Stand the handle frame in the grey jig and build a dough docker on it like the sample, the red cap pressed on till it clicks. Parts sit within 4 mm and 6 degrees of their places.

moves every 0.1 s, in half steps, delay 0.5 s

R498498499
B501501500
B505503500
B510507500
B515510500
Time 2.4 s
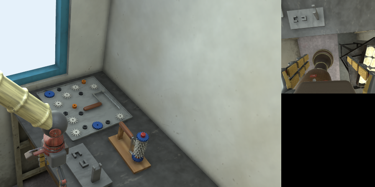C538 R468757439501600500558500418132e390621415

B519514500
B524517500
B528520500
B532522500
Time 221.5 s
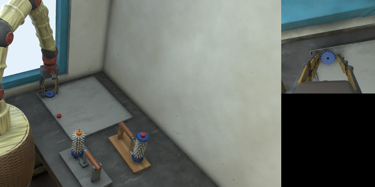C538 R422816628500600500586500551065e409655578

R500500497500500500490
hold
hold
hold
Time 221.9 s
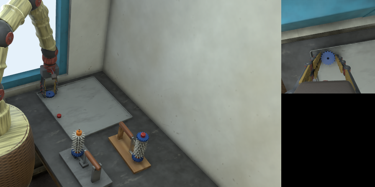C538 R422815628500600500586500551054e409654578

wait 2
R502472490
R511444478
R528430454
R542438427
R549450413500510500500
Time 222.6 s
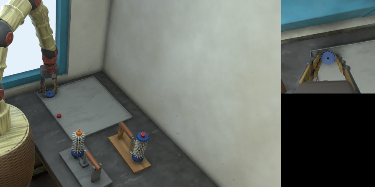C538 R422815628500600500586500551053e409655578

R549456413500522500500
R551458414498528499500
R552454412498528499500
R553454408498528499500
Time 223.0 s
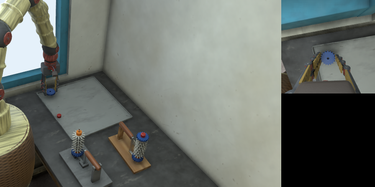C538 R425807624500600500586500551053e410647571

R554454406498528499500
R556454407498528499500
R555452409498530499500
R555454409497530498500
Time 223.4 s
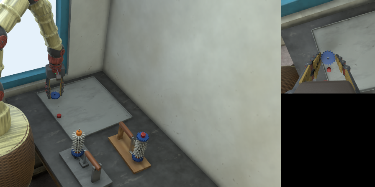C538 R435798606500600501591500540053e414638557

R553454408496528499500
R555454409497528500500
R556454407498528499500
R556454407498530499500
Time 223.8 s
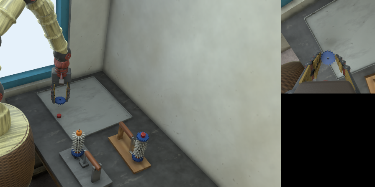C538 R447789587499600501598500522053e417630541

R553454408497530498500
R553454410497522498500
R555454412497514498500
R555456409
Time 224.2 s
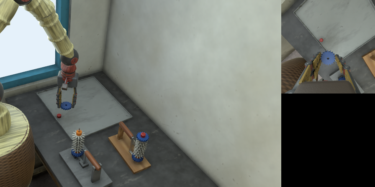C538 R458780568499600501600501501053e416624526

R555456412
R547462423498500499500
R536470442
R520482468
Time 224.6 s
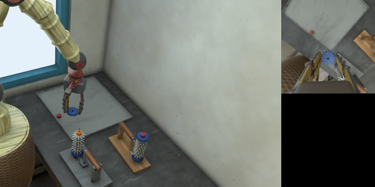C538 R469771549500600501598500482053e413620515

R508490489
hold
hold
R498498499
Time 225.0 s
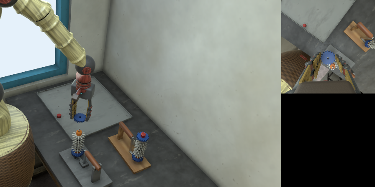C538 R479762531500600501598501479053e411617508

hold
hold
hold
hold
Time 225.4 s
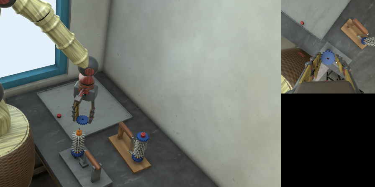C538 R482760527500600500598500479053e411617507

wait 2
R493496478
R490498459
R487502452
R489508460
R495516477
R499520492
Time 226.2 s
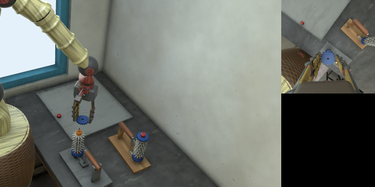C538 R482761527500600500598500479053e411617507

R500518500
R500512500
R497506498
R497504498
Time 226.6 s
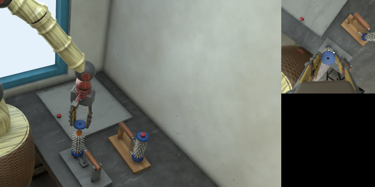C538 R480762519500600501598500479053e409617505

R498504499
R498504499
hold
hold
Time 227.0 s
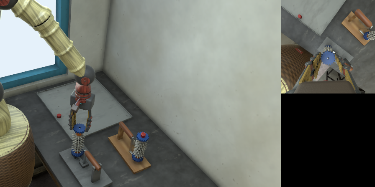C538 R480766518500600500598500480053e412618505

hold
hold
R498502499
R498508499500500500511
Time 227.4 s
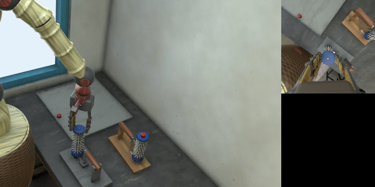C538 R480767518500600500598500479053e413618505

hold
hold
hold
hold
hold
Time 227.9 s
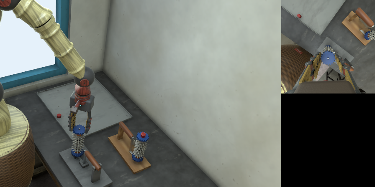C538 R480768518500600500598500479053e413619505

hold
R500498500
hold
hold
